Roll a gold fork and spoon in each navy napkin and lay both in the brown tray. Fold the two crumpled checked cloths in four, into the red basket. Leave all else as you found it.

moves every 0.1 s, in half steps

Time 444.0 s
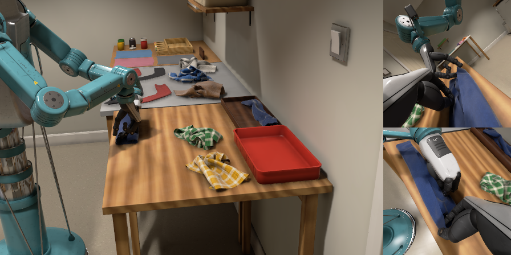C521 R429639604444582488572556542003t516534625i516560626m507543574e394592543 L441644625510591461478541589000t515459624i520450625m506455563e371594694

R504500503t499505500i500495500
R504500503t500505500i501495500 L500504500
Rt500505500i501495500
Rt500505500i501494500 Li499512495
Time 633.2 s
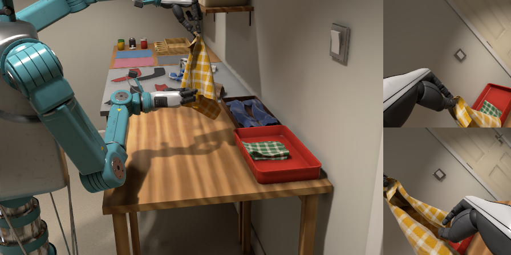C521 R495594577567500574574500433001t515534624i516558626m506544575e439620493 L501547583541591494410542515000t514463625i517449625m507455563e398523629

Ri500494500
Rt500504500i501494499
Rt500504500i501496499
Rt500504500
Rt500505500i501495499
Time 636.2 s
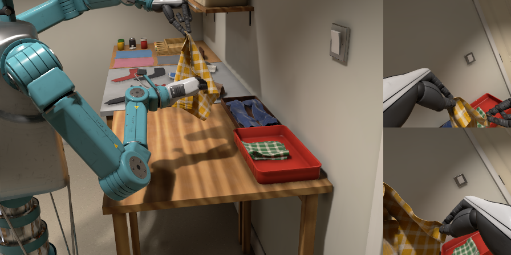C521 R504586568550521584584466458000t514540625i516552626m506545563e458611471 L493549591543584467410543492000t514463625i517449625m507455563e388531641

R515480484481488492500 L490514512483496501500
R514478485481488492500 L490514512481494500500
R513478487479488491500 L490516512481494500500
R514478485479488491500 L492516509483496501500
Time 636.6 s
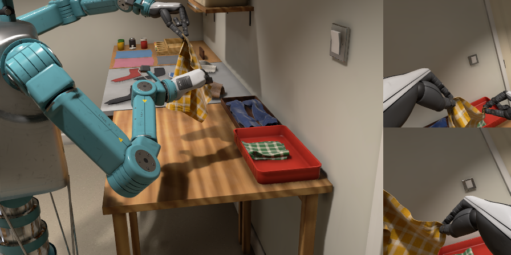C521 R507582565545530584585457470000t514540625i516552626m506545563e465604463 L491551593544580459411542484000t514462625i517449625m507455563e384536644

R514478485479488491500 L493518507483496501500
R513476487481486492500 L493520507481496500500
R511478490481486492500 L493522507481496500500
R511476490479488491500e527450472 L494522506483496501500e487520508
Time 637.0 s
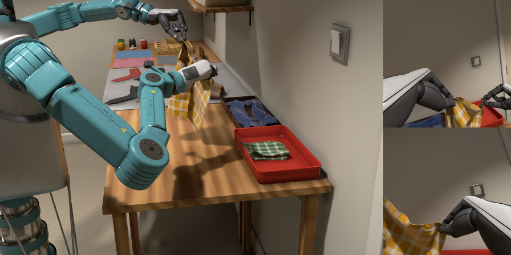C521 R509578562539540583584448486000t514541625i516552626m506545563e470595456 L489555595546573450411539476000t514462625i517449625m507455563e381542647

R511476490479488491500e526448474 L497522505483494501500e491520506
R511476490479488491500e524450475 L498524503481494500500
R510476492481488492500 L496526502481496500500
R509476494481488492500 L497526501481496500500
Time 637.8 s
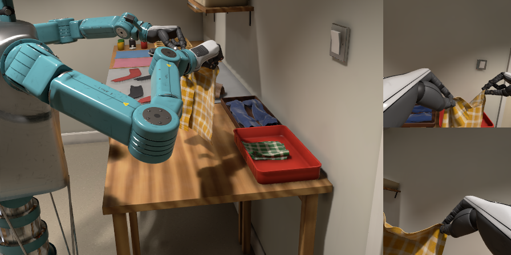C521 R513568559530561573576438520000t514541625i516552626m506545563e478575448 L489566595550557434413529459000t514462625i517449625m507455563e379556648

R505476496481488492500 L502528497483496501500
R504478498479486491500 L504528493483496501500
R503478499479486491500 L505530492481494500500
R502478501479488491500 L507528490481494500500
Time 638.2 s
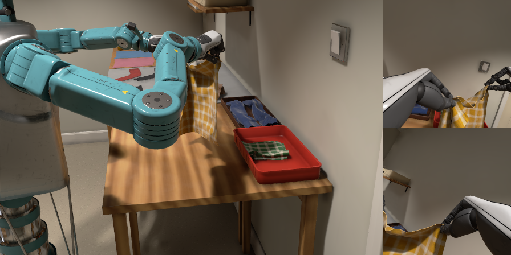C521 R514563558527570566569438537000t514541625i516552626m506545563e481567447 L489572593552548429415522452000t514462625i517449625m507455563e379565647

R502478501479488491500 L507528490481496500500
R502480501481488492500 L508528488481496500500
R501480503481488492500 L509528487483494501500
R498480506479486491500 L509528487483494501500
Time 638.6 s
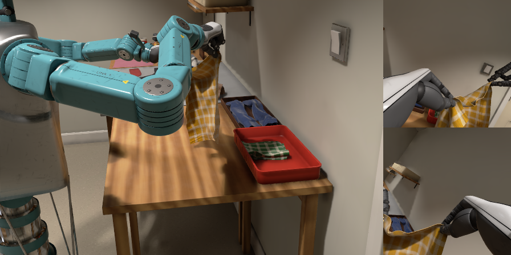C521 R514559558526577558561440552000t514541625i516552626m506545563e482561448 L491577591555538425417515447000t514462625i517449625m507455563e379575644

R498482506479486491500 L509526487481496500500
R498482506479488491500 L510526485482496498500
R497478508481488492500 L511526486484494499500
R492474512481488492500 L513526484483494501500
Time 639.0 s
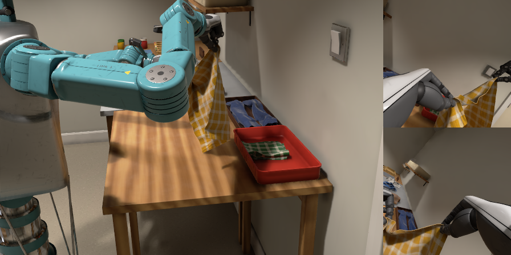C521 R513555559526584548552446566000t513541625i516552626m506545563e485556452 L493583588557528423419508442000t514462625i517449625m507455563e380585638

R485470519485490493500e511466531 L512524482481494500500
R480466527491494496500 L512524482481496500500
R481472526 L510518485486496500500
R489486514498500499500
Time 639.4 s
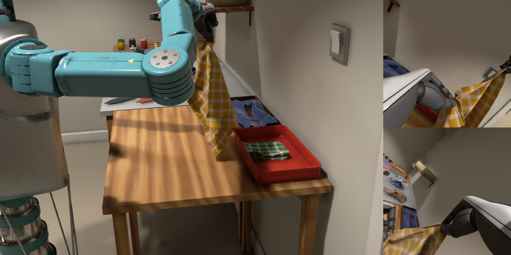C521 R510549564526587543546450573000t513541625i516552626m506545563e487550459 L496587584560518422421500439000t514462625i517449625m507455563e381594632

hold
hold
hold
hold
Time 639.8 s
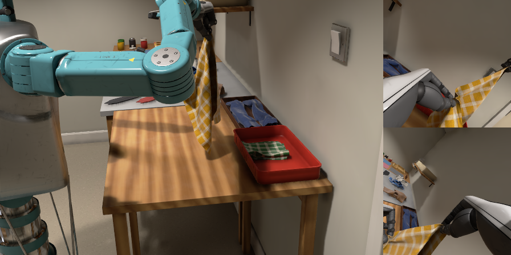C521 R509548564527586542546450573000t513541625i516552626m506545563e487550460 L496587584560517422421500439000t514462625i517449625m507455563e381594631

hold
hold
hold
hold
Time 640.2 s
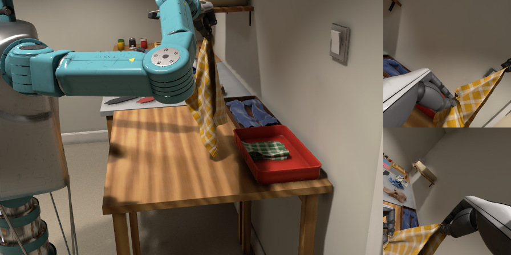C521 R509548564527586542546450573000t513541625i516552626m506545563e487550460 L496587584560517422421500439000t514462625i517449625m507455563e381594631

hold
Li502514495
hold
hold
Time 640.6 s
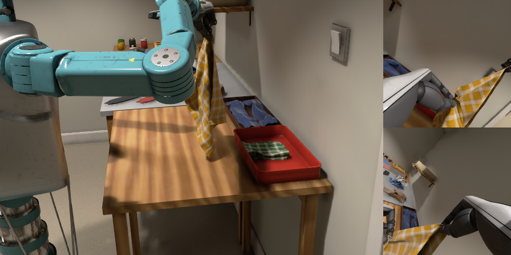C521 R509548564527586542546450573000t513541625i516552626m506545563e487550460 L496587584560517422421500439000t514463625i517450625m507455563e381594631

Lt502482494
Li503514494
hold
Lt502481494
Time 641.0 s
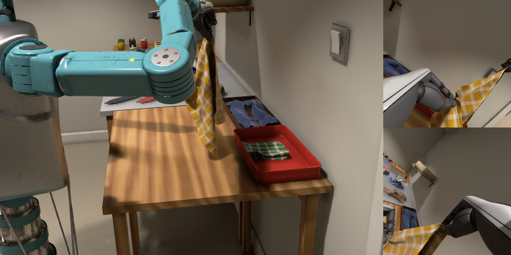C521 R509548564527586542546450573000t513541625i516552626m506545563e487550460 L496587584560517422421500439000t515464626i521451625m507455563e381594631

hold
hold
hold
hold
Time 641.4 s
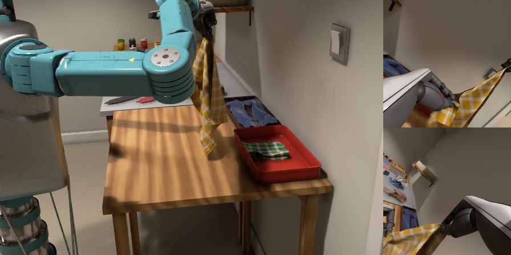C521 R509548564527586542546450573000t513541625i516552626m506545563e487550460 L496587584560517422421500439000t509459624i522456623m507455563e381594631

hold
hold
Li499503499
hold
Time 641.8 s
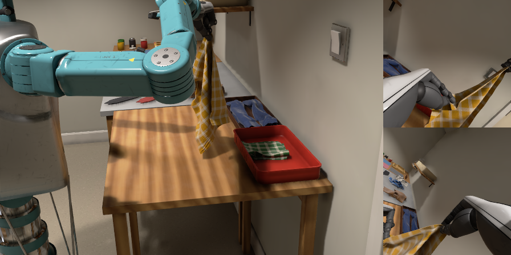C521 R509548564527586542546450573000t513541625i516552626m506545563e487550460 L496587584560517422421500439000t509452622i520461621m507455563e381594631

hold
hold
hold
hold
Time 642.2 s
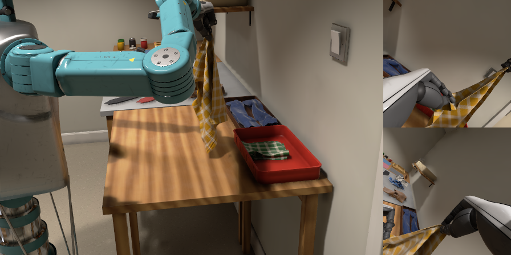C521 R509548564527586542546450573000t513541625i516552626m506545563e487550460 L496587584560517422421500439000t509451621i520460622m507455563e381594631

hold
hold
hold
hold
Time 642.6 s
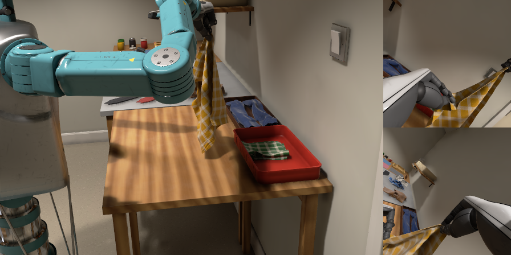C521 R509548564527586542546450573000t513541625i516552626m506545563e487550460 L496587584560517422421500439000t509451621i520460622m507455563e381594631

hold
hold
hold
hold
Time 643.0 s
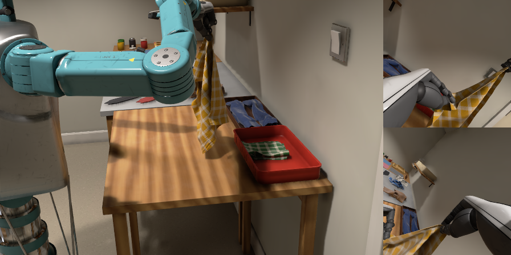C521 R509548564527586542546450573000t513541625i516552626m506545563e487550460 L496587584560517422421500439000t509451621i520460622m507455563e381594631

hold
hold
hold
hold
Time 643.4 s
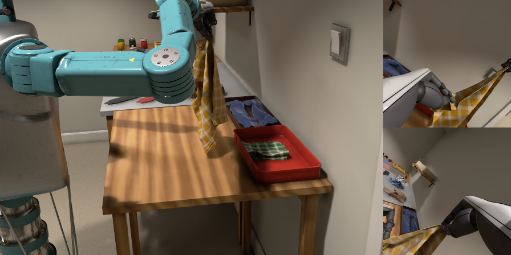C521 R509548564527586542546450573000t513541625i516552626m506545563e487550460 L496587584560517422421500439000t509451621i520460622m507455563e381594631

hold
hold
hold
hold
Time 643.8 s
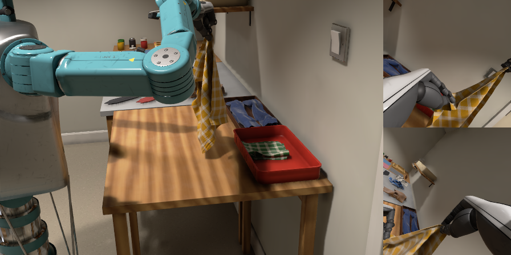C521 R509548564527586542546450573000t513541625i516552626m506545563e487550460 L496587584560517422421500439000t509451621i520460622m507455563e381594631

hold
hold
hold
hold
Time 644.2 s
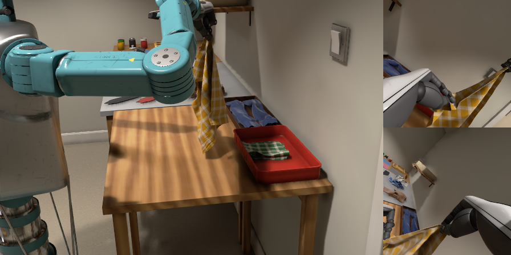C521 R509548564527586542546450573000t513541625i516552626m506545563e487550460 L496587584560517422421500439000t509451621i520460622m507455563e381594631

hold
hold
hold
hold
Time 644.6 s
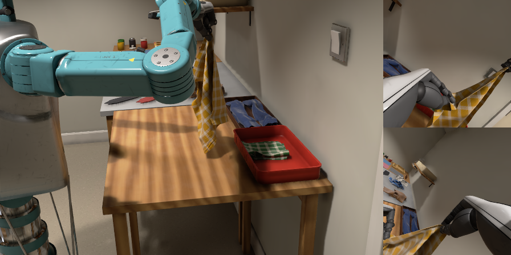C521 R509548564527586542546450573000t513541625i516552626m506545563e487550460 L496587584560517422421500439000t509451621i520460622m507455563e381594631

hold
hold
Lt507499500i499499500m500500502
Lt506512502i497486503m500501505
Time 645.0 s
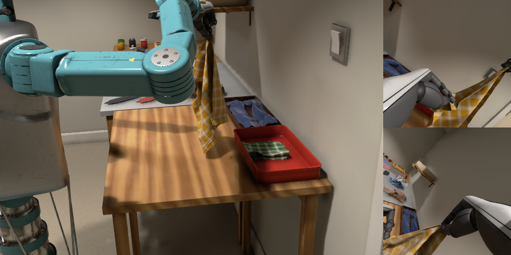C521 R509548564527586542546450573000t513541625i516552626m506545563e487550460 L496587584560517422421500439000t509451622i520460622m507455563e381594631

Lt505521503i496474504m500501509
Lt505521503i496471504m500501506
Lt510528504i495467505m500500506
Lt507517501m500500502
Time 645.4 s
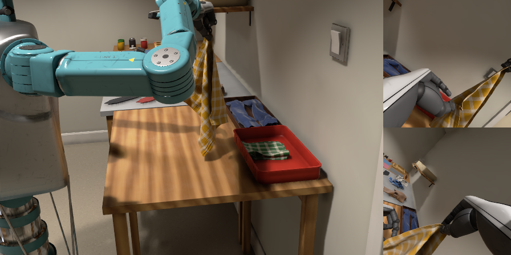C521 R509548564527586542546450573000t513541625i516552626m506545563e487550460 L496587584560517422421500439011t513471624i516434625m507456571e381594631

Lt503506500i499495500m500500502
Lt499499500i500502500m500500502
Lt499497500
hold
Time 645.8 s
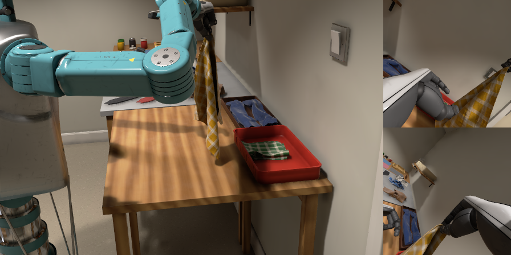C521 R509548564527586542546450573000t513541625i516552626m506545563e487550460 L496587584560517422421500439019t515477624i515429625m507456574e381594631

hold
hold
hold
hold
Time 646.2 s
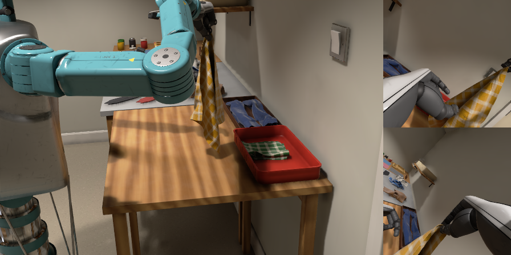C521 R509548564527586542546450573000t513541625i516552626m506545563e487550460 L496587584560517422421500439018t515476624i515430625m507456574e381594631

hold
hold
hold
hold
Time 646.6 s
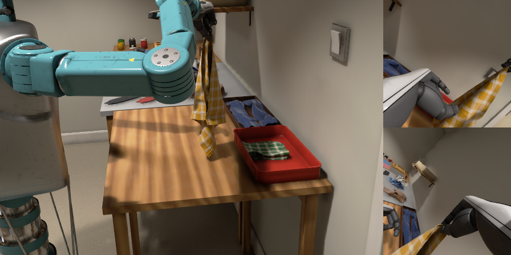C521 R509548564527586542546450573000t513541625i516552626m506545563e487550460 L496587584560517422421500439018t515476624i515430625m507456574e381594631

hold
L492500512
L483500522e480486523
L477500528e475484527
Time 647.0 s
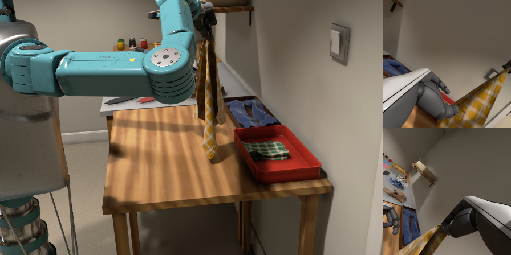C521 R509548564527586542546450573000t513541625i516552626m506545563e487550460 L494587586560517422421500439018t515476624i515430625m507456574e379593633

L477500528
L481504526
L483508522
L484518521
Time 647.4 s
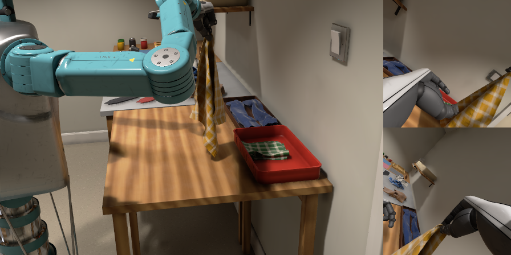C521 R509548564527586542546450573000t513541625i516552626m506545563e487550460 L490588592560517422421500439018t515476624i515430625m507456574e374591637

L486524517
L487528516
L487528516
L486528517
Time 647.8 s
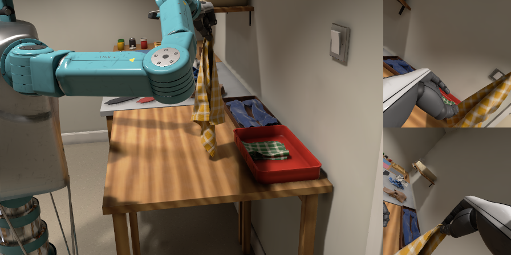C521 R509548564527586542546450573000t513541625i516552626m506545563e487550460 L487594595560517422421500439018t515476624i515430625m507456574e370592638

L487526516
L493516510
L498506503
hold
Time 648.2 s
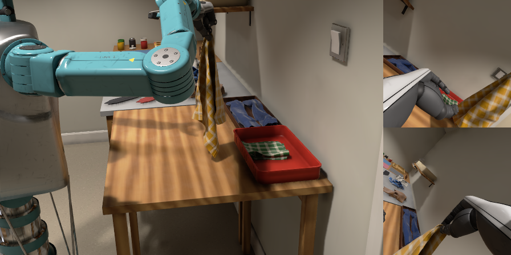C521 R509548564527586542546450573000t513541625i516552626m506545563e487550460 L486597598560517422421500439018t515476624i515430625m507456574e368592639

hold
hold
hold
hold
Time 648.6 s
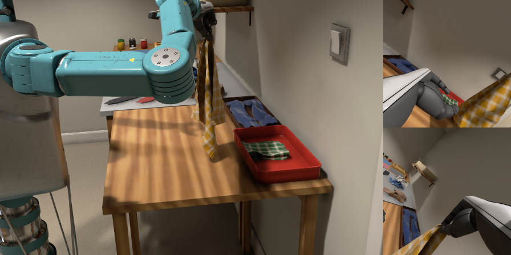C521 R509548564527586542546450573000t513541625i516552626m506545563e487550460 L485597598560517422421500439018t515476624i515430625m507456574e368592639

hold
hold
hold
hold
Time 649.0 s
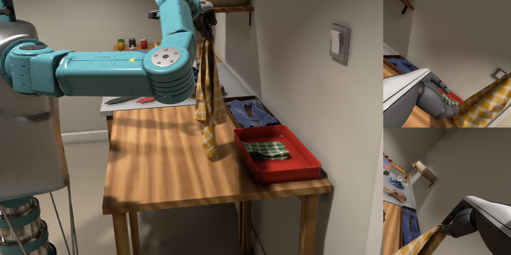C521 R509548564527586542546450573000t513541625i516552626m506545563e487550460 L485597598560517422421500439018t515476624i515430625m507456574e368592639

hold
hold
hold
hold
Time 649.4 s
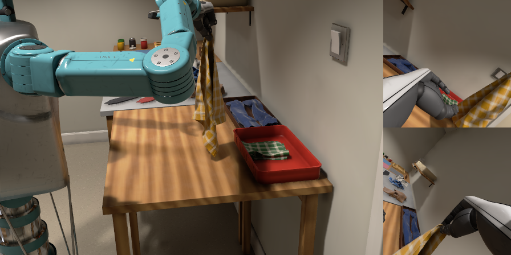C521 R509548564527586542546450573000t513541625i516552626m506545563e487550460 L485597598560517422421500439018t515476624i515430625m507456574e368592639

hold
hold
hold
hold
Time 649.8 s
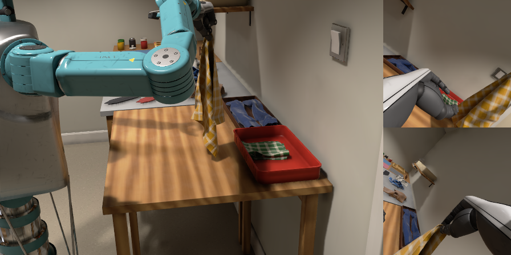C521 R509548564527586542546450573000t513541625i516552626m506545563e487550460 L485597598560517422421500439018t515476624i515430625m507456574e368592639

hold
hold
hold
hold
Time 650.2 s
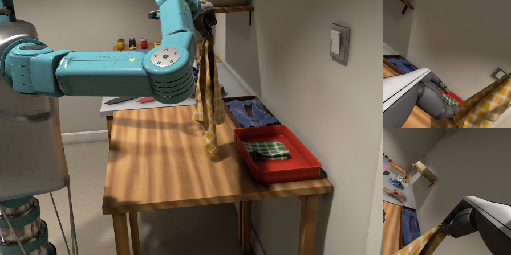C521 R509548564527586542546450573000t513541625i516552626m506545563e487550460 L485597598560517422421500439018t515476624i515430625m507456574e368592639

hold
hold
hold
hold
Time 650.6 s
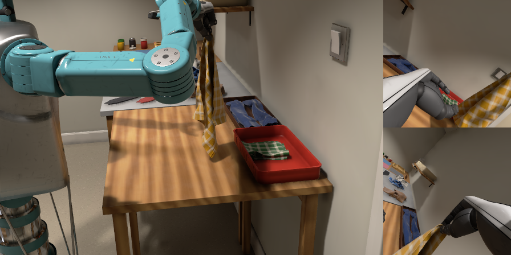C521 R509548564527586542546450573000t513541625i516552626m506545563e487550460 L485597598560517422421500439018t515476624i515430625m507456574e368592639

hold
hold
hold
hold
R497500498499512502500 L499502494498498499500
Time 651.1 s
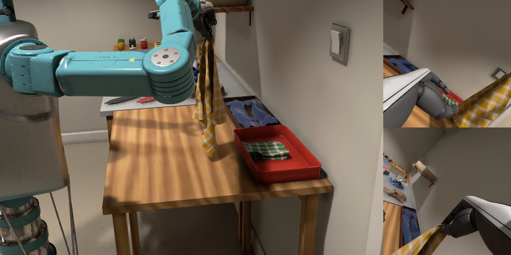C521 R509548564527586542546450573000t513541625i516552626m506545563e487550460 L485597598560517422421500439018t515476624i515430625m507456574e368592639

R492498497499524502500 L497502491498496499500
R488496497499528502500 L493502488498494499500
R489498495498530503500 L492502490497494498500
R492498495498530503500 L495504490498494496500
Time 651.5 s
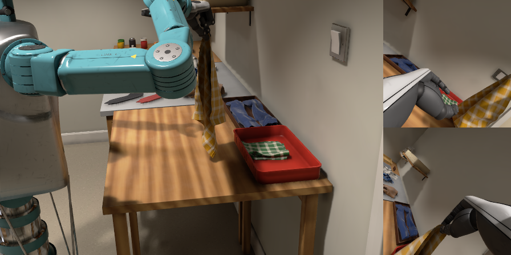C521 R508548563533587536561451563000t514541625i516552626m506545563e488548464 L484598595563515424423500436018t515476624i515430625m507456574e366598635

R491496496499530502500 L495504490499494497500
R491496496499530502500 L495502490498494499500
R488496497499528502500 L493502488498494499500
R488498497496528502500 L493504488499494497500
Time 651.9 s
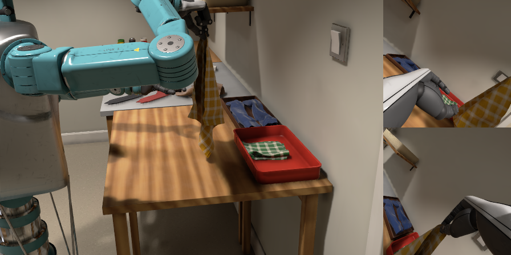C521 R506547562538588529572453550000t514541625i516552626m506545563e489545472 L484598594566514426426500433018t515476624i515430625m507456574e364604630

R491498496496530502500 L495502490498494496500
R492498497498530503500 L494502491497494498500
R491498496499530502500e498476537 L492504490498494499500
R491496496499528502500e494468534 L493502488499494497500
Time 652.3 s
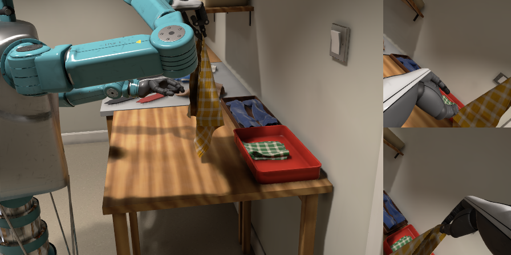C521 R504547561542589517584455531000t514541625i516553626m506545563e489541481 L482599591570512430429501429018t515476624i515430625m507456574e362609624

R491496496498528503500e492462535 L495502490498494499500
R491498496498530503500e488454533 L496504488497494498500
R491498499498530503500e484444528 L495504490e495512478
R489498498498528503500e477428521 L493502488499494497500e494516477
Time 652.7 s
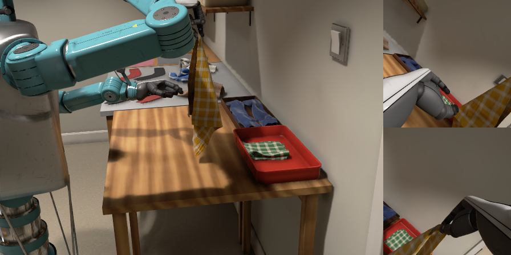C521 R502546560542590507589457513000t514541625i516553626m506545563e486531487 L481599589573509432432501427018t515476624i515430625m507456574e361613619

R491500496498528503500e472422518 L493504488498494499500e492522471
R492496495501530503500e468428520 L495502490497494498500e492520468
R492496495501530503500e466436523 L495500490499494497500
R492498497501528503500e466444523 L493504488499494497500
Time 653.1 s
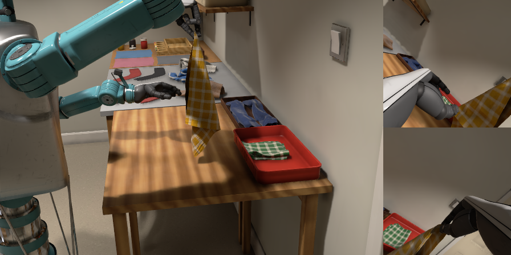C521 R500546558541591497591459493000t515541625i516553626m506545563e480516492 L480599587576508436436501424018t515476624i515430625m507456574e359617612

R492498497502528504500e465450525 L494504491498494499500
R492498495502528504500e466458526 L495502490497494498500
R492498495502528504500e466464526 L493502488498494499500
R493498496502530504500e465468528 L493502488499494497500
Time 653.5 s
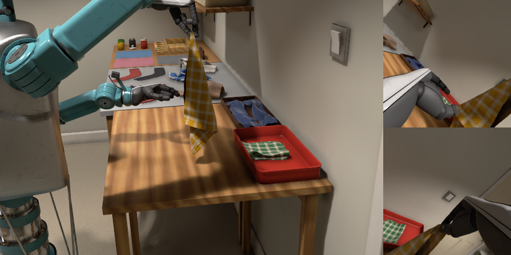C521 R498546557538592490588461473000t515541625i516553626m506545563e472506497 L478600585579506439439500421018t515476624i515430625m507456574e358620606

R492498497502530504500e466472530 L495504490499494497500
R491498496501528503500e467474529 L495502490497494498500
R492498495501528503500e467478529 L495502490497494498500
R493498496502528504500e467482529 L495504490498494499500
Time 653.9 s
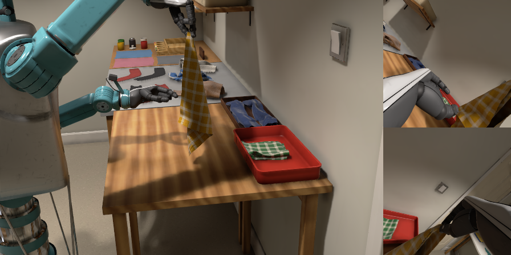C521 R496546556533593484582463456000t515541625i516553626m506545563e465501503 L478600583582504442442500418018t515476624i515430625m507456574e356623598

R492498497502528504500e467484529 L495504490498494499500
R491498496501528503500e469486530 L495502490499494497500
R492498495501530503500e469488530 L493502488499494497500
R493498496502530504500e467490529 L493504488498494499500
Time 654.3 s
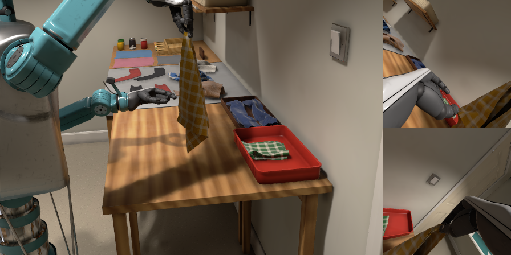C521 R494545555526594478570466437000t515541625i516553626m506545563e458498510 L476601580584502446446501416018t515476624i515430625m507456574e355625591

R493500496502528504500e469494530 L495504490497494498500
R493500496501528503500e470496528 L495502490497494498500
R493498496501526503500e470498528 L494502491
R495498497501516503500e481498519 L495502492498498499500
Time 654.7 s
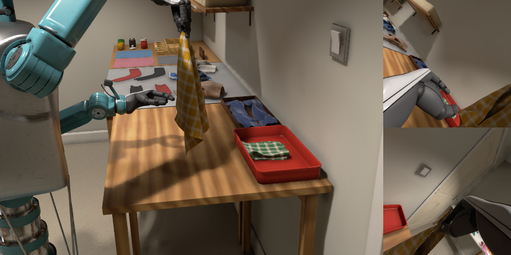C521 R492545554519595475556469423000t515541625i516553626m506545563e452497516 L475602578586500450450500414018t515476624i515430625m507456574e353626584

L499500497
hold
R500500500500500500500
hold
